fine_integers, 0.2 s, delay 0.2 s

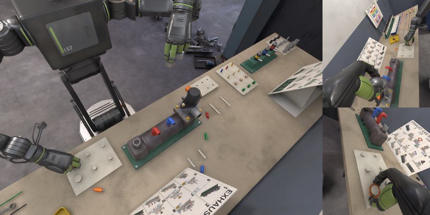R 412 -269 21, 0 0 -100, 71 71 0, 38, tips 15 20 124, 23 72 125, 6 74 125, -10 41 64, -22 39 58. L 421 224 403, 0 0 -100, -71 70 0, 24, tips 16 -26 124, 23 -65 125, 7 -66 125, -10 -43 55, -22 -42 50. Base. Camera 772 -100 821, -40 35 -85, 58 81 6
41207,-26879,2148,-12018,-29026,-3,3783,1539,1998,12397,2341,7205,12493,622,7357,12527,-1018,4051,6381,-2166,3926,5751,42064,22417,40305,-12074,28954,0,2408,1589,-2641,12443,2348,-6536,12487,715,-6563,12505,-1027,-4281,5547,-2213,-4215,5043,0,0,0

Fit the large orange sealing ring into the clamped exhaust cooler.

41211,-26903,2441,-12020,-29028,-4,2275,1538,2318,12358,2302,7048,12452,622,7069,12454,-968,4059,6168,-2059,4023,5622,42077,22425,40344,-12077,28956,-13,879,1868,-5231,11543,2159,-5294,12081,625,-5264,11932,-1039,-4305,5514,-2148,-4130,5094,0,10,-2
